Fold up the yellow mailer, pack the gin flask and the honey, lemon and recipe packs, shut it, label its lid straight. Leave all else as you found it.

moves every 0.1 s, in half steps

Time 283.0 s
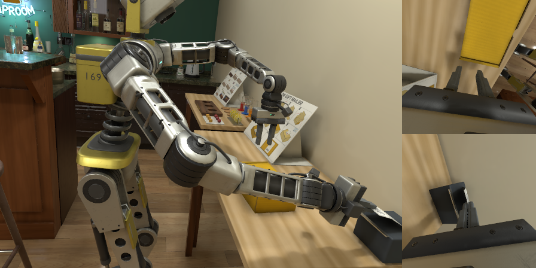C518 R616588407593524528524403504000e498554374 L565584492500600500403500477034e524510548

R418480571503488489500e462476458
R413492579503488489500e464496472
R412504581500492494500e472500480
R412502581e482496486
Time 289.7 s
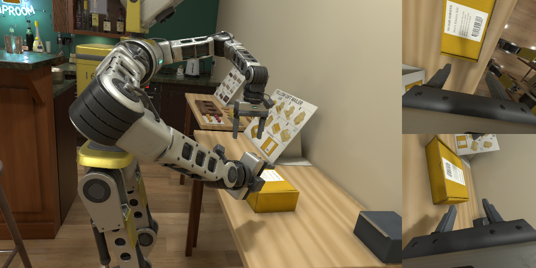C518 R552585425566532568537407508060e467528352 L548578486501600500403501477080e521502554

L479476561e477484560
L488488534e487492530
Le496498509
hold
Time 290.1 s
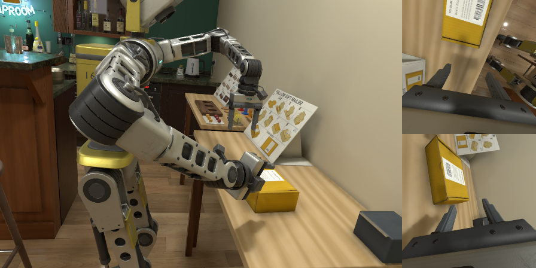C518 R552585425566532568537407508060e467528352 L544574497500600500403500477080e518500562

hold
hold
hold
hold
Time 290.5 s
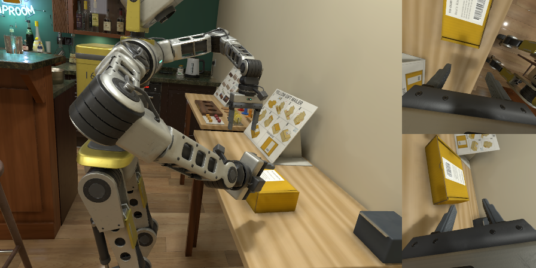C518 R552585425566532568537407508060e467528352 L544574497500600500403500477080e518500562

hold
hold
hold
hold
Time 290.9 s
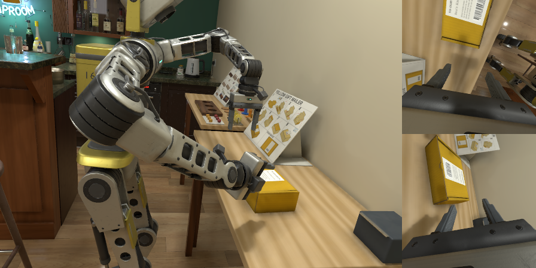C518 R552585425566532568537407508060e467528352 L544574497500600500403500477080e518500562

done
